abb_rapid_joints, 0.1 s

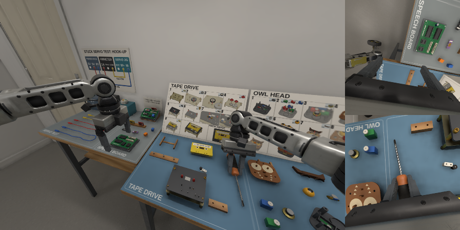R joints 81 13 -91 51 100 -105 33, 481 -117 16, -46 -5 -89, -11 99 0, 27. L joints 107 72 -100 110 97 -94 -53, 394 339 132, 0 0 -100, 100 -2 0, 102. Torso joints 355. Base. Camera 126 28 434, 83 27 -49, 31 -95 0
T_ROB_R: MoveAbsJ [81.0,12.8,-90.7,51.0,99.6,-105.4,33.4], vmax, fine, tool0;
T_ROB_R: g_MoveTo 26.7;
T_ROB_L: MoveAbsJ [107.3,72.4,-100.1,110.5,97.0,-94.0,-53.2], vmax, fine, tool0;
T_ROB_L: g_MoveTo 102.0;
Set_torso [354.5];
Set_base [0.0,0.0,0.0];

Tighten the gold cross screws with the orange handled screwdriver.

T_ROB_R: MoveAbsJ [83.0,14.0,-89.2,53.7,100.5,-107.5,34.7], vmax, fine, tool0;
T_ROB_R: g_MoveTo 0.1;
